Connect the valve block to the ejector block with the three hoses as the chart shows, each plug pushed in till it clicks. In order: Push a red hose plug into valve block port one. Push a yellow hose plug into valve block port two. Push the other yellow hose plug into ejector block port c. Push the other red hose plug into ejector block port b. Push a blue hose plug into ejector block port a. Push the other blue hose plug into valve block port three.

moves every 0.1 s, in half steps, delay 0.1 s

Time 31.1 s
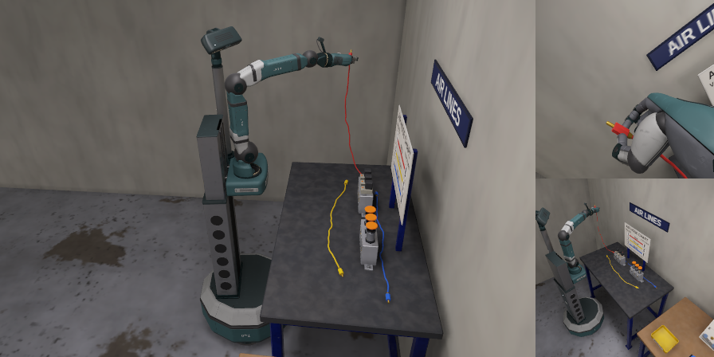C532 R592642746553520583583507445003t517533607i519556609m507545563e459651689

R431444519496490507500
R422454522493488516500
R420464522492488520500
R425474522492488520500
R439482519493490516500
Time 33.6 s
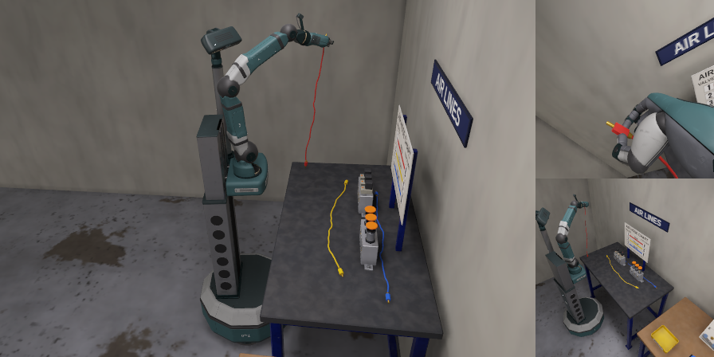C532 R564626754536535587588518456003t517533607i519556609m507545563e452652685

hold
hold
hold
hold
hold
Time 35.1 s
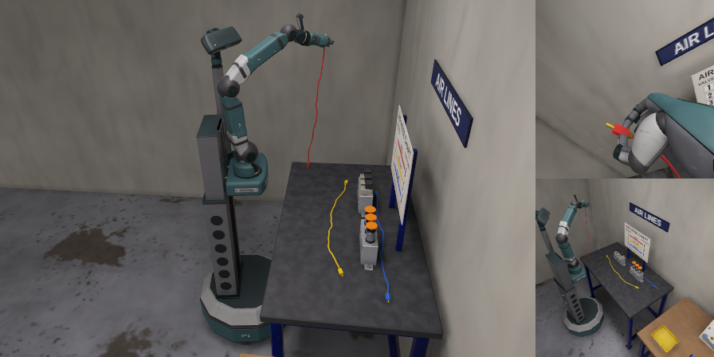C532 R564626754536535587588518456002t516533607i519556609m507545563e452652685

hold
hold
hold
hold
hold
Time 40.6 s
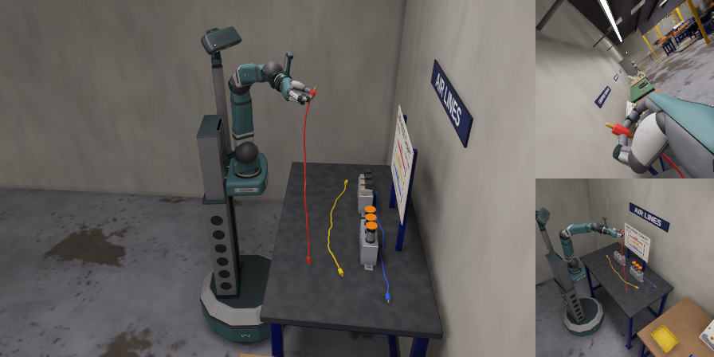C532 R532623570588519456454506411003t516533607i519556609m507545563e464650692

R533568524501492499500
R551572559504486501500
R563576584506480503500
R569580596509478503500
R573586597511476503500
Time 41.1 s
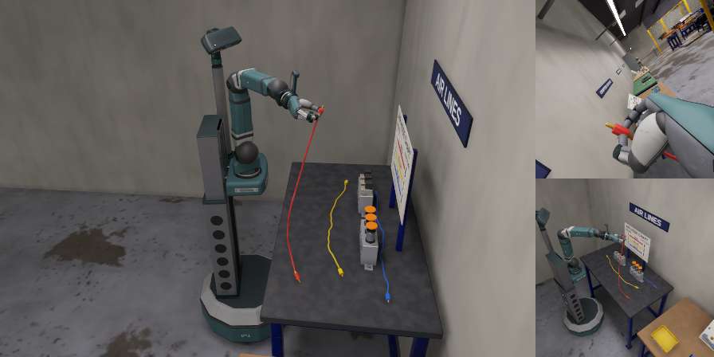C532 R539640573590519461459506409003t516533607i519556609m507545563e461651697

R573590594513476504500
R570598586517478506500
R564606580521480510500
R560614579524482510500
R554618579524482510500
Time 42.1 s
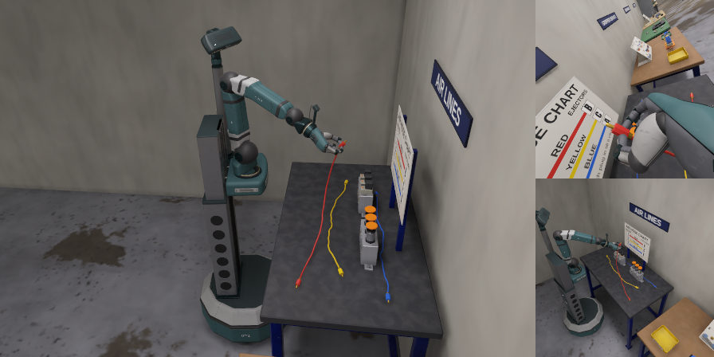C532 R567695618594533501489533406003t516533607i519556609m507545563e453652700

R519616589521482524500
R513614589521482530500
R508610589521482535500
R502610592522480538500
R499610592519480541500
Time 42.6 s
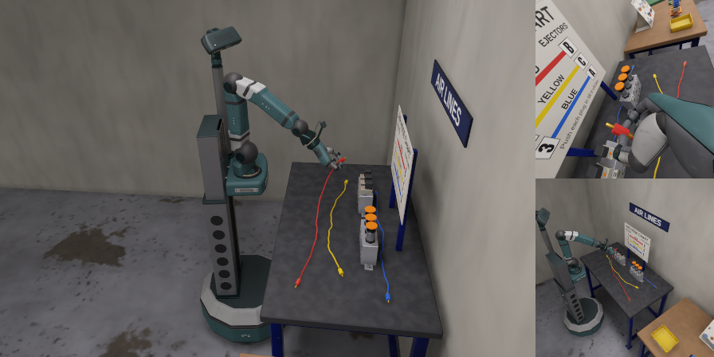C532 R571729643583550523494549413003t516533607i519556609m507545563e457651695

R499610592517478542500
R501610591517478542500
R504608588514478542500
R509604582512478540500
R519598569509482534500
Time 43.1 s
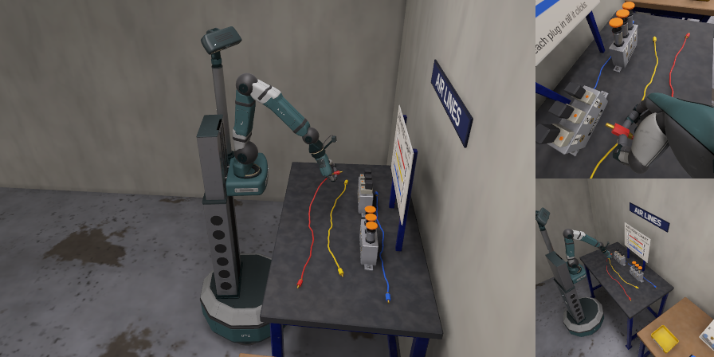C532 R569759667554570545490559420003t516533607i519556609m507545563e474651688

R526592554507486527500
R533580535504490521500
R537566522503492514500
R530546512501496507500t504519488i506475478
R518528507500498503500
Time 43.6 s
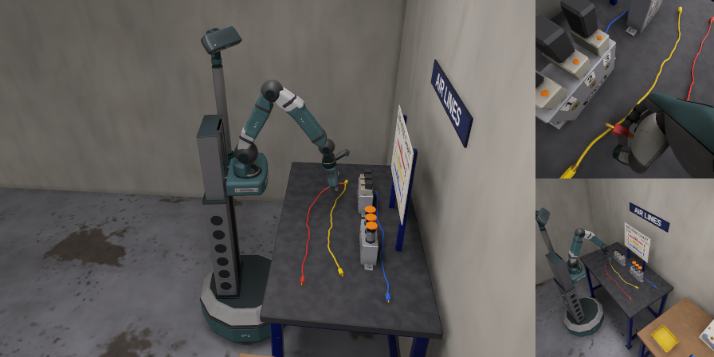C532 R575781679531578555485561422003t516533607i519556609m507545563e500659685

R509512503
R503504500500500500500
R500500500
hold
hold
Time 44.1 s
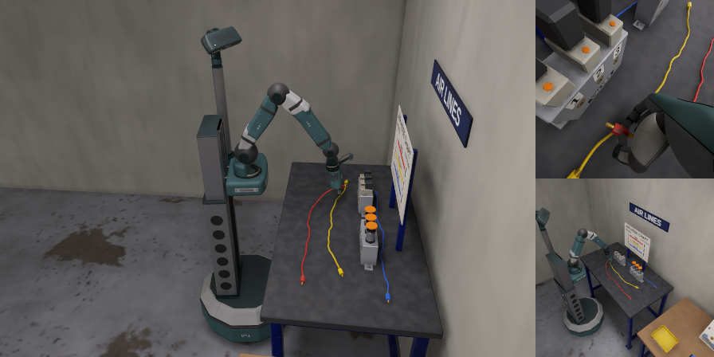C532 R577785680529578556485561422003t516533607i519556609m507545563e505661684

hold
hold
hold
hold
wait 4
R537498491501510501500
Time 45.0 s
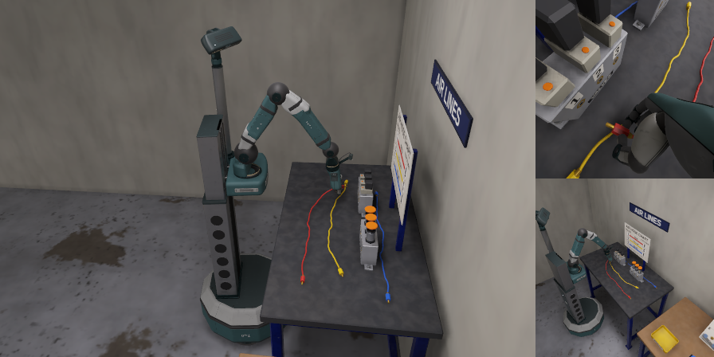C532 R577785680529578556485561422003t516533607i519556609m507545563e505661684

R571498485503518503500
R566500487503514503500
R538500493501506501500
R517498497
R511500497
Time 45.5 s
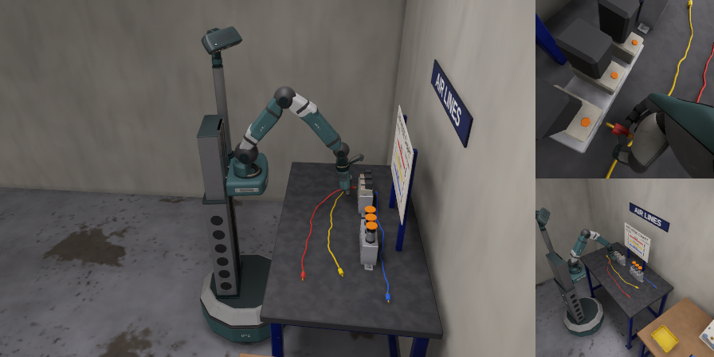C532 R589785678533578554477562425003t517533607i519556609m507545563e512666683

R511500497
R510500499
hold
hold
hold
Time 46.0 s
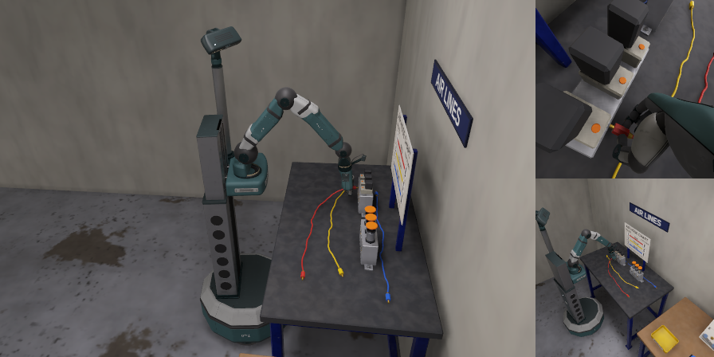C532 R591785678533578554477562425003t516533607i519556609m507545563e514667683

hold
R506498500
R508498500
R514498500
R520496500
R521496501
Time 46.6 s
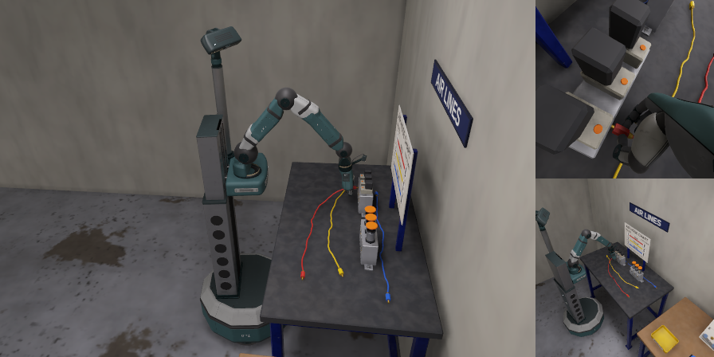C532 R592785677533577554477562425003t516533607i519556609m507545563e514667683

R523494500
R524496501
R524496501t505521486i506476482
R518496501
hold
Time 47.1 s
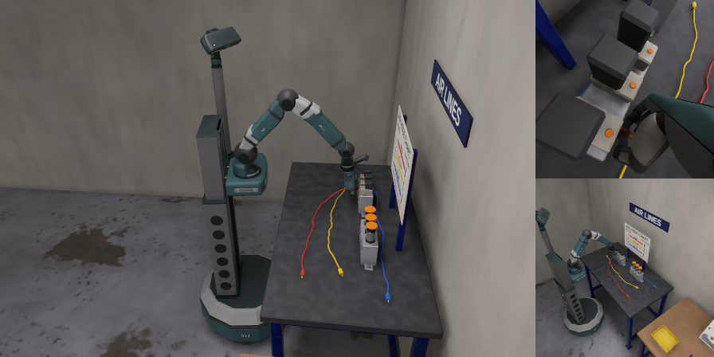C532 R594785677533578554476562425003t515533607i518556609m507545563e516668683

hold
R510496499
R504498499
R499500499
R493502499
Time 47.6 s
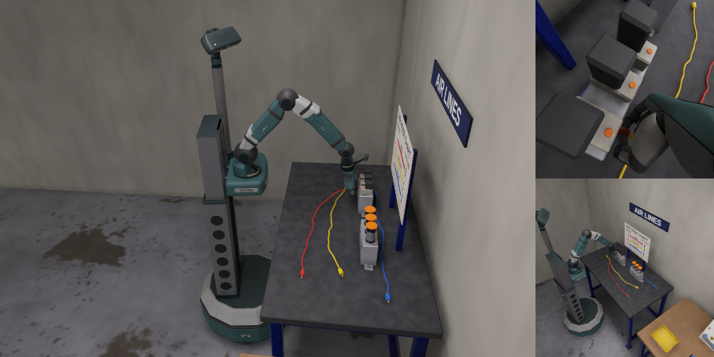C532 R594785677533577554477562425002t516533607i518556609m507545563e515668683

hold
hold
R499500499t502517491i504480487
Rt501506497i502492497
Rt500499500i500501500
Rt500497500i499503499
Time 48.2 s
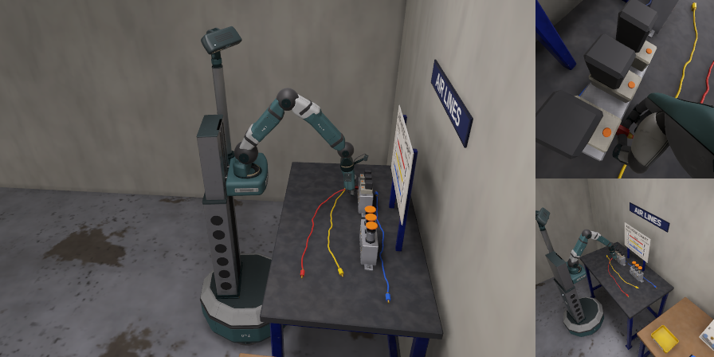C532 R594785677533577554478562425003t517533608i519556610m507545563e515668683

Rt500495500i498504499
Rt500488499i498514498m500499505
R500500500t499488499i498513498m500499506
Rt500495499i499508499m500500506
Rt500502499m500500506
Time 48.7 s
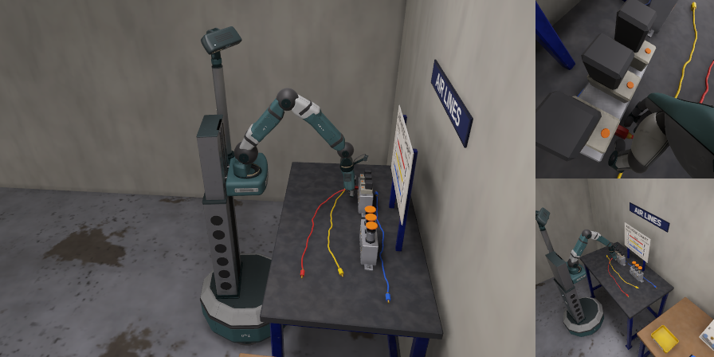C532 R593785677533577554477562425020t517522607i517569608m507544567e515668683

R497494497i500499500m500500505
R490488493500502500500i500499500m500499504
R477474492t500502500
R462462493499500499500
R451452502497490494500
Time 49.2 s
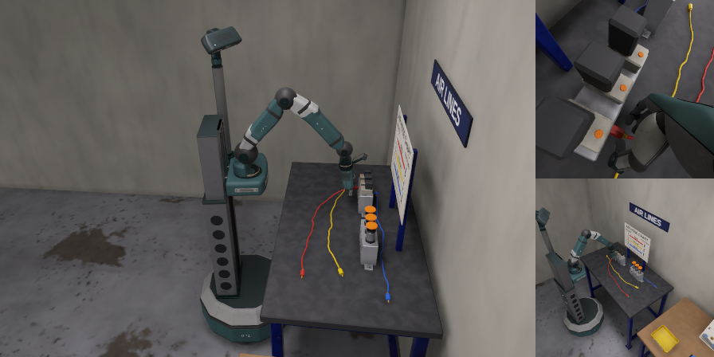C532 R591782676533578554477562425018t517523606i517570608m507543573e512666683

R444450515494478492500m500500501
R448456527490462487500
R455464537487448482500
R466476540483440478500
R478488540479440473500
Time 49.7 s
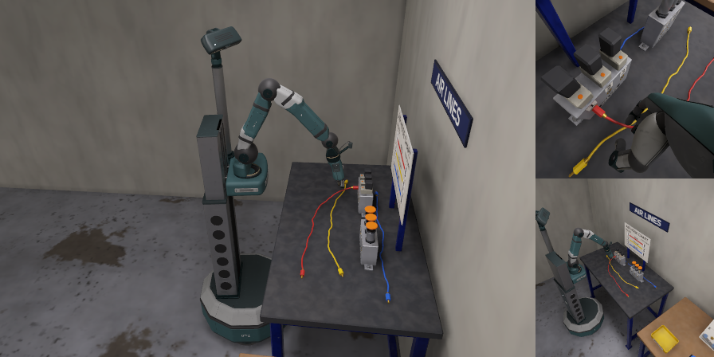C532 R578771681528578556503558419017t517525607i517570608m507543574e494656686

R492498540476440470500
R500506540474442469500
R506512540471444469500
R512518540470444471500
R522530538467444476500
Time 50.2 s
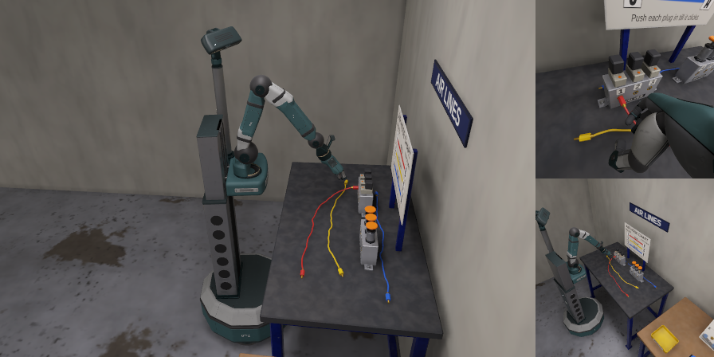C532 R575771689520583552554535423017t517525607i517570608m507543574e487654689

R530544538466444483500
R537552536469450489500
R537552531472456495500
R531542522479468496500
R520528514486480497500
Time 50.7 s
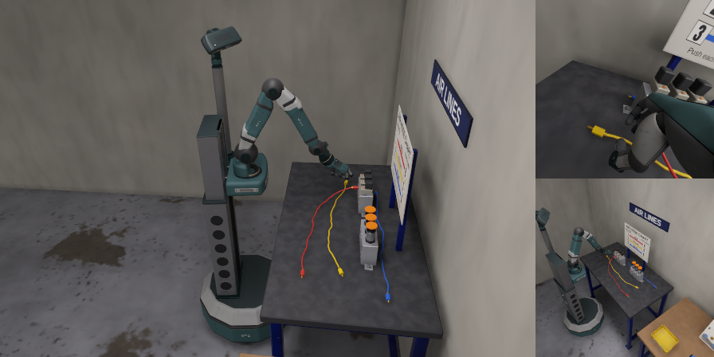C532 R582782698512594532590503457017t516525607i517570608m507543574e501659691

R509514508493490499500
hold
hold
hold
hold
R506506506503502500500
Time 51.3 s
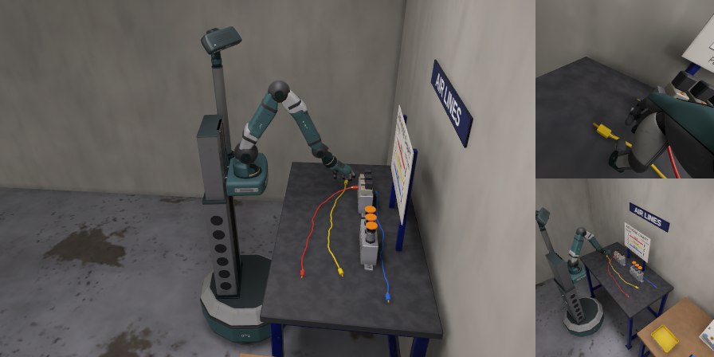C532 R585786700510596527594500466017t516525607i517570608m507543574e506661692

R509514511504502499500
R514526520506502497500
R516534524508504497500
R513538521
R509538514504502499500
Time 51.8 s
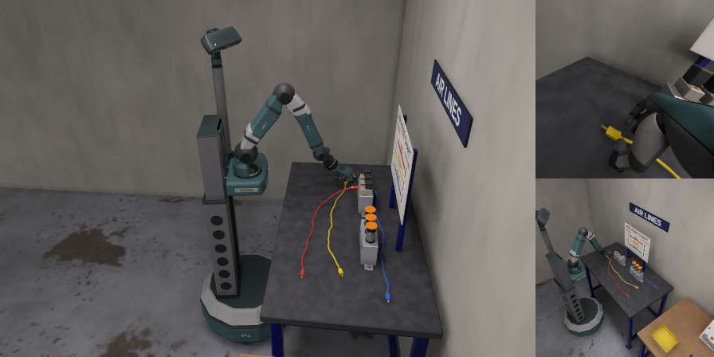C532 R588792704512594531593500463017t517525607i517570608m507543574e511665693

R504528507
R501518501
R500508500
hold
R500500500
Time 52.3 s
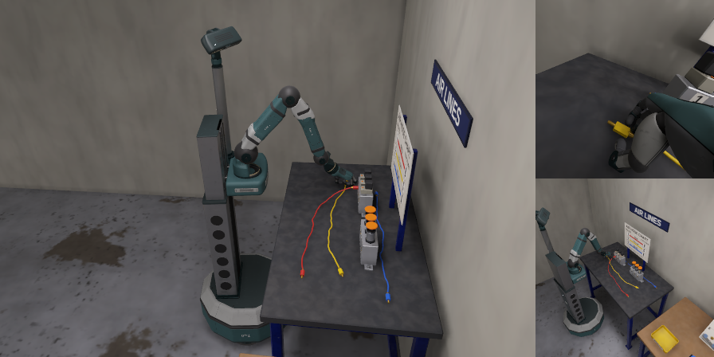C532 R589797705512594532593500463017t517524606i517570608m507543574e517669694

hold
Rt501499500
hold
Rt501504500i501495500
hold
Ri501495500
Rt500503500i500495500
Ri500495500
Rt500502500i500495500
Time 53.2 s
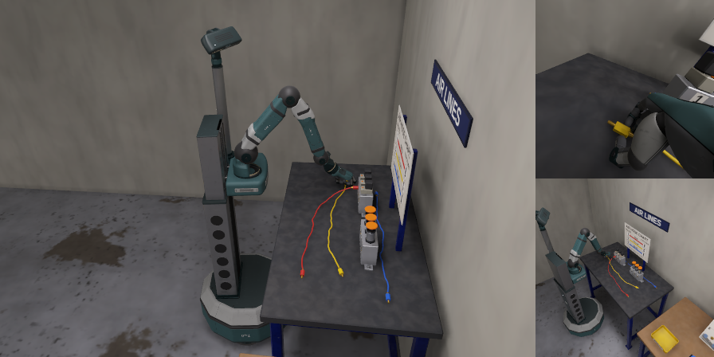C532 R589797705513594532593500463009t518529607i518563608m507543574e517669694

Rt500502500i501495500
Rt500503500i501495500
Ri500499500
Rt501508496i502492495m500500498
Rt502516490i503485489m500500497
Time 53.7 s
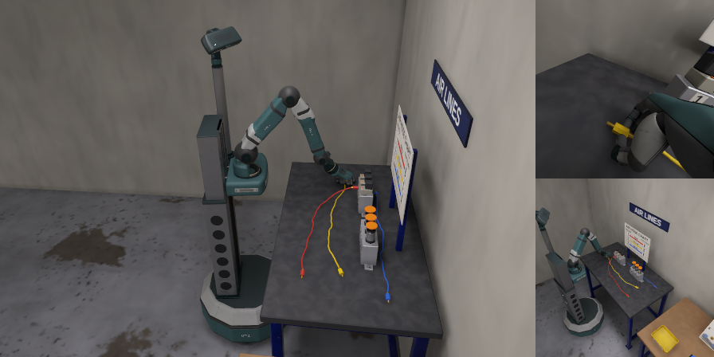C532 R589797705513594532593500463005t518531607i518559609m507543574e517669694

Rt503522486i505479484
Ri504480486m500500497
Rt503522488i504479486m500500497
Rm500500497
Rm500500497
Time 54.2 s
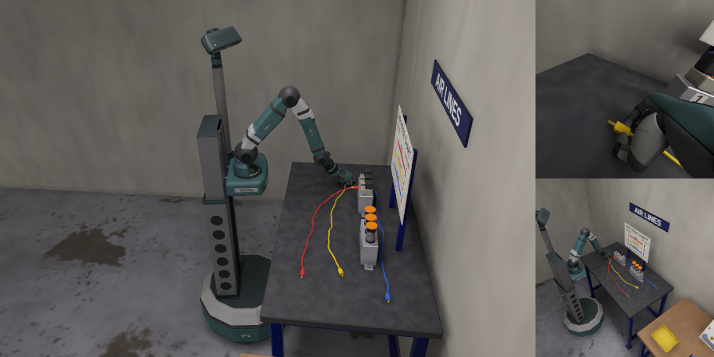C532 R589797705513594532593500463001t518534605i519558607m507543570e517669694

Rm500500497
hold
R500492500m500500497
R499484499
R494470494503504503500
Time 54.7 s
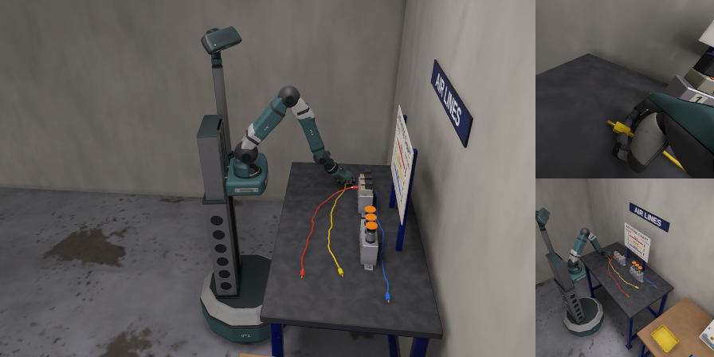C532 R589796705513594532593500463001t518534606i519558607m507543566e517669694

R490458487507512504500i505478485m500501498
R483444475514522508500
R473436462520534514500
R467436451524544518500
R464444442527552521500
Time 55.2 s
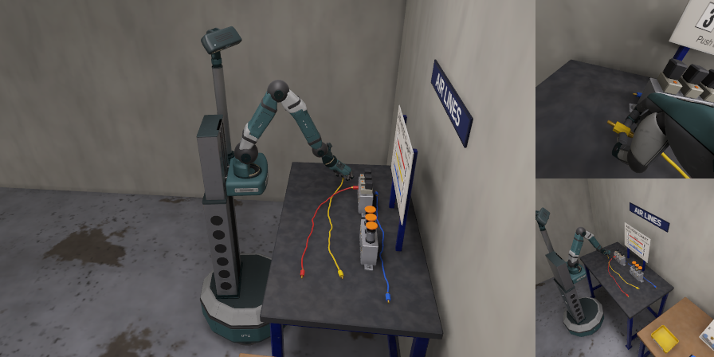C532 R585785701513591539586509450002t518534606i518558607m507544563e505661692

R468458438528558522500
R474472435528560522500
R481486434527560521500
R485496432526562520500
R490506434524560518500
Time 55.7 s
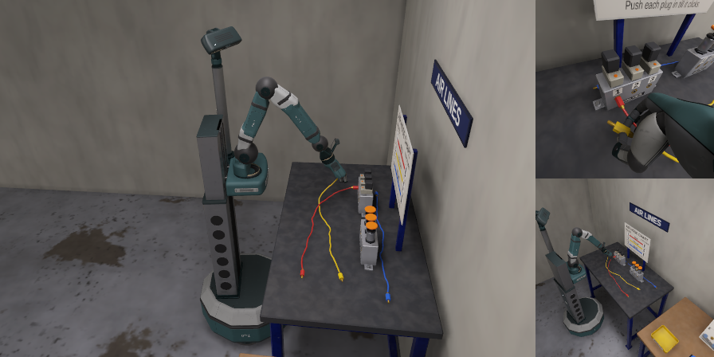C532 R578775685522582553542541419002t518534606i518558607m507544563e493655688

R495512436520556517500
R507522442519550515500
R517530446514544514500
R525538455511536511500
R525538463507526507500
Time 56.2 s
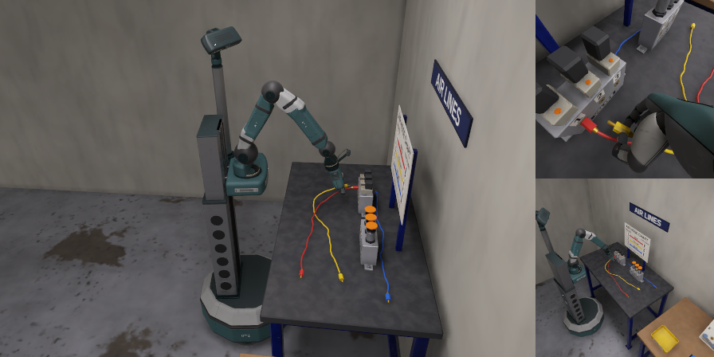C532 R580779671536577553497558418002t518534606i518558607m507544563e499658683

R521528476504518504500
R513518484503510503500
R507508490
R501502496500502500500
hold
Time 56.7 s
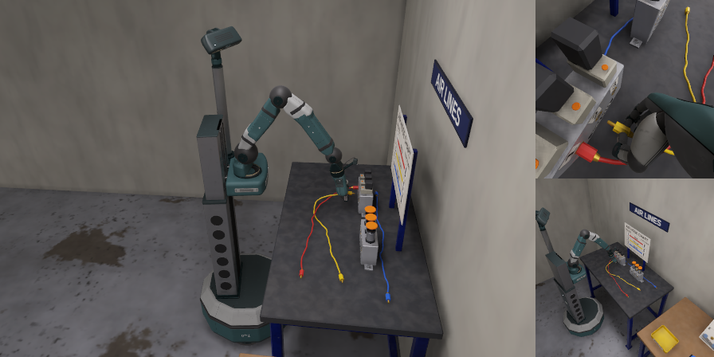C532 R584785666539576551485560422002t518534606i518558607m507544563e507663679

hold
hold
R504502499500500503500
R508502497501498504500
R514502497
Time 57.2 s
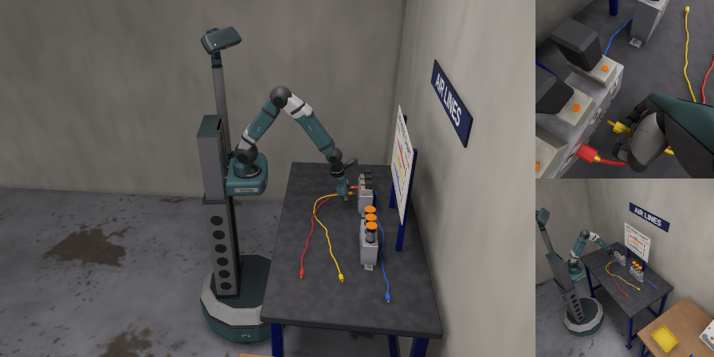C532 R585785666539576551484560422002t518534606i518558607m507544563e508663679

R517502497
R517500497
R513500498
R510500499
R510500499
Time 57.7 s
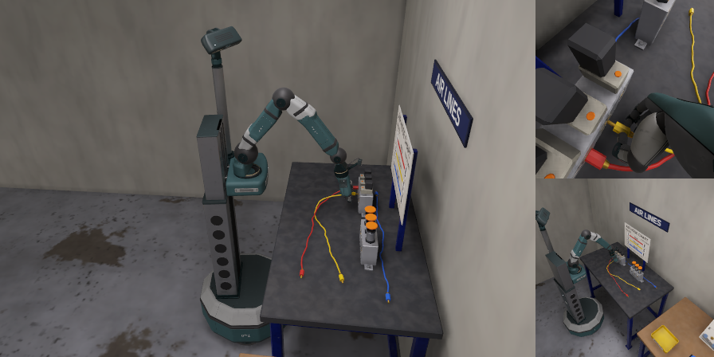C532 R589785665538577552484560422002t518534606i518558607m507544563e510665679

hold
hold
R500498500
R492498500500500500500
R484500502
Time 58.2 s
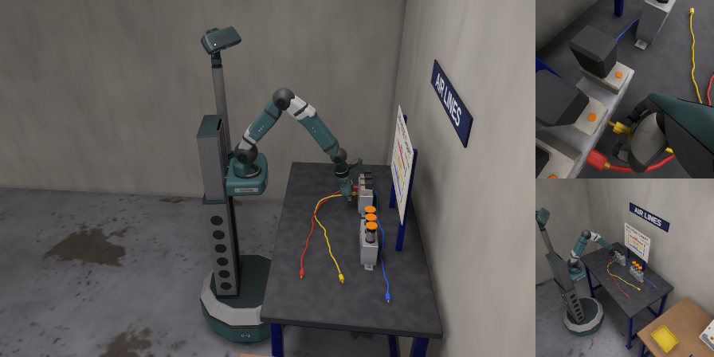C532 R589785665538577552484560422002t518534606i518558607m507544563e511665679

R483500503
R489500503
hold
hold
hold
hold
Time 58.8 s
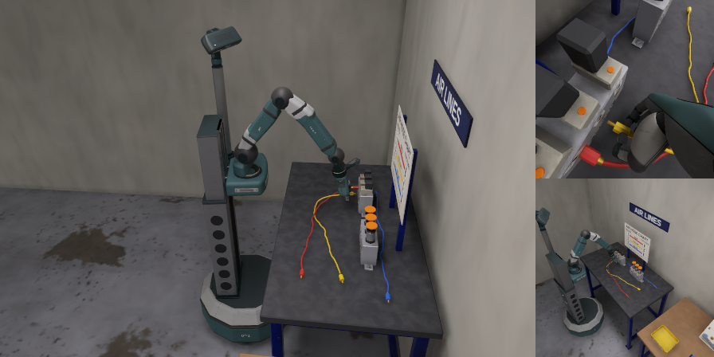C532 R586785666538577552484560422002t518534606i518558607m507544563e509664679

R500500500501502504500
R500500500503502508500
R507500499
R513500498501500504500
R514500497
R511500497
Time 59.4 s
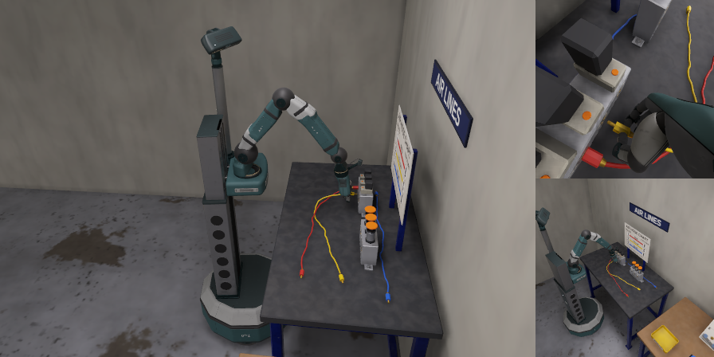C532 R587785666535578552481561423002t518534606i518558607m507544563e511665679

R511500497
R510500499
hold
hold
R500498500
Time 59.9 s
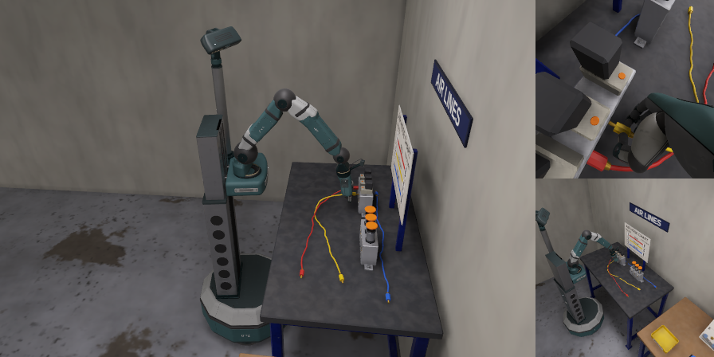C532 R589786665535578553480561423002t517534606i518558607m507544563e512666678

R493498501
R486500503
R483500503
hold
R494500500500500500500
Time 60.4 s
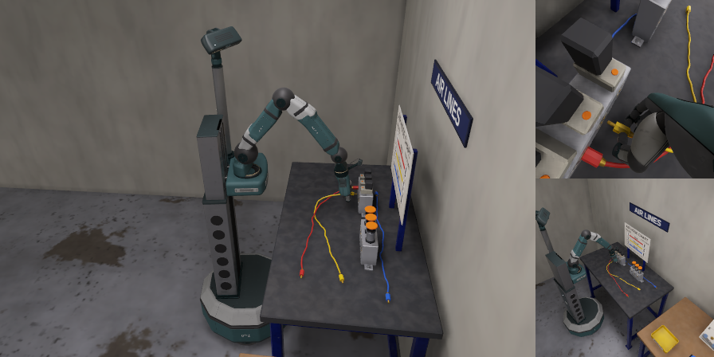C532 R586785666535578552481561423002t518534606i518558607m507544563e510665679

hold
hold
R500500500
hold
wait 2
R500498500499500493500
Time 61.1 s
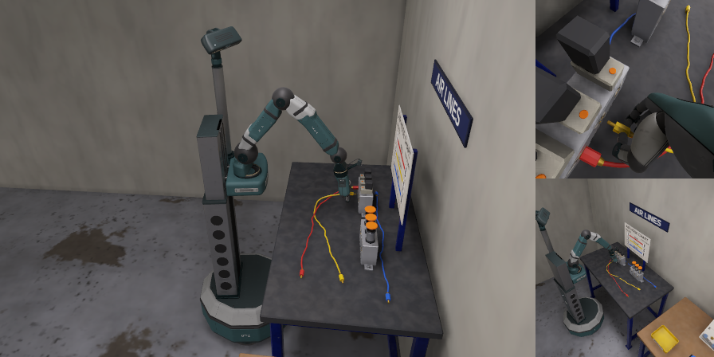C532 R586785666535578552481561423002t518534606i518558607m507544563e510665679

R501496501496498487500
R506496500
R511498497499500496500
R514500497
R513500498
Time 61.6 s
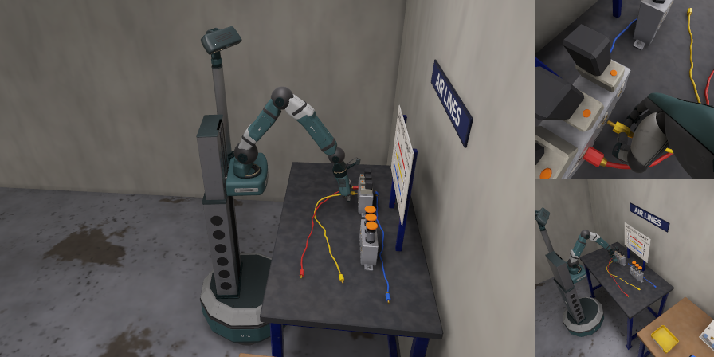C532 R588785666539576551485560422002t518534606i518558607m507544563e509664679

R510500499
R510500499
R507500499
hold
hold
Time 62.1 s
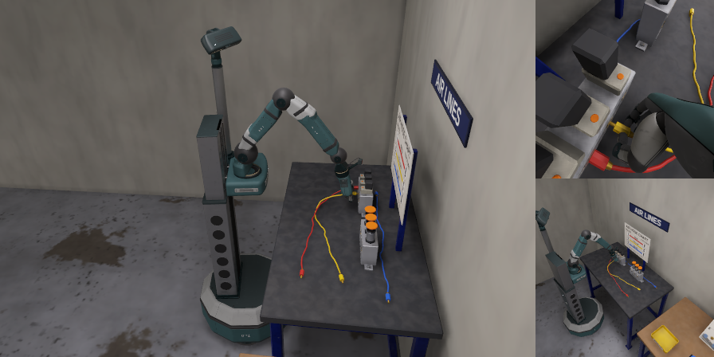C532 R590785665540576551485560422002t518534606i518558607m507544563e510665679

hold
R506498500
R510498499
R514498500
R520496500
R521496501
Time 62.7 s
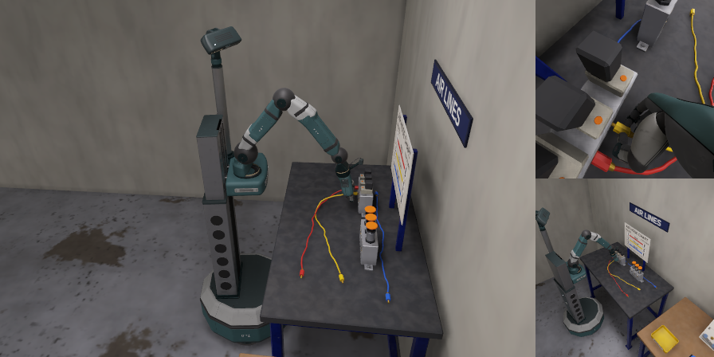C532 R591785665539576551485561422002t518534606i518558607m507544563e511666679

R523494500
R524496501
R524496501
R523494500499498499500
hold
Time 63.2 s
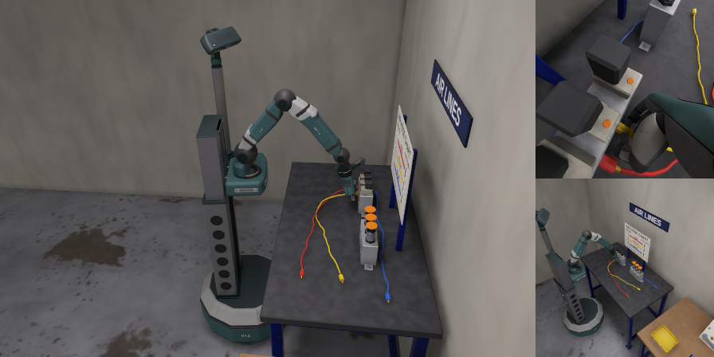C532 R593785665540576551484561422001t516535605i518559608m507544563e512667679

hold
hold
R508496500
R503498500
R499500499
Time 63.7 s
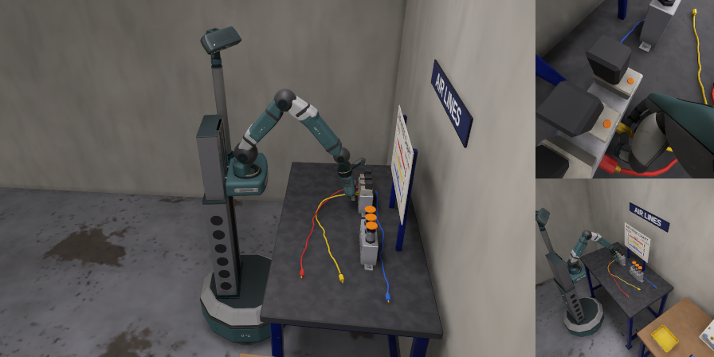C532 R593785665540576551484561422001t516535605i518559608m507544563e512667679

R494500497
hold
R496500499
hold
hold
